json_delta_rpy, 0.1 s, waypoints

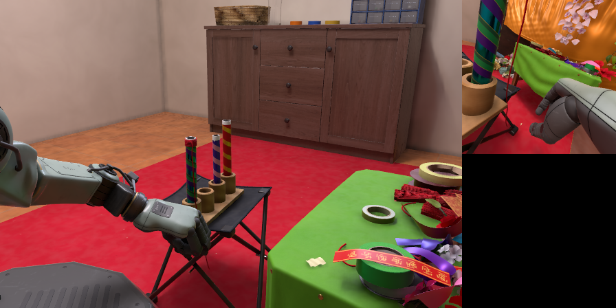R 340 185 292, 34 15 -93, 88 -39 26, 10, tips 19 36 148, 21 76 150, 8 52 90, -13 48 80. Camera 285 -566 765, 17 93 -31, 98 -18 0

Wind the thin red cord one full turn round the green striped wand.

{"arm": {"position": {"x": -0.5, "y": 9.4, "z": -15.1}, "rotation": {"roll": 11.1, "pitch": 3.5, "yaw": -5.2}, "thumb": {"thumb_x": 0.1, "thumb_y": -0.2, "thumb_z": 0.0}, "index": {"index_x": 0.2, "index_y": -0.1, "index_z": -0.1}, "middle": {"middle_x": -0.5, "middle_y": 0.0, "middle_z": -0.9}, "ring": {"ring_x": 0.0, "ring_y": 0.0, "ring_z": 0.1}}}
